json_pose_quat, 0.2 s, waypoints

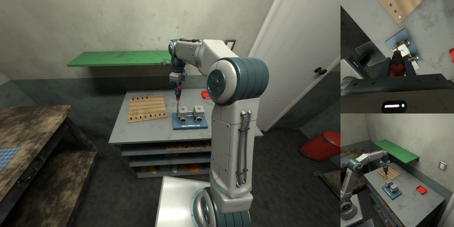R 560 190 286, -2 -5 -100, 95 -31 0, 31. Camera 2 161 672, 69 9 -72, 13 -99 0
{"arm": {"position": [0.560, 0.190, 0.286], "rotation": [0.014, 0.809, 0.587, -0.022], "gripper": 0.031}}

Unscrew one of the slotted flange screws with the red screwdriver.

{"arm": {"position": [0.559, 0.190, 0.285], "rotation": [0.019, 0.636, 0.771, -0.018], "gripper": 0.023}}
